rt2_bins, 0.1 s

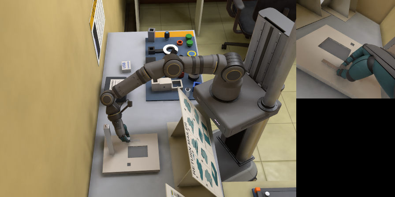R 561 -33 38, -32 15 -94, 44 90 -1, 1, tips 13 30 104, 13 50 105, 6 38 53. Base. Camera 792 702 1225, -27 -59 -76, -89 45 -3

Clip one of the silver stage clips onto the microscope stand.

0 128 128 128 128 128 128 255 128 122 130 127 134 130 128 128 128 128 128 128
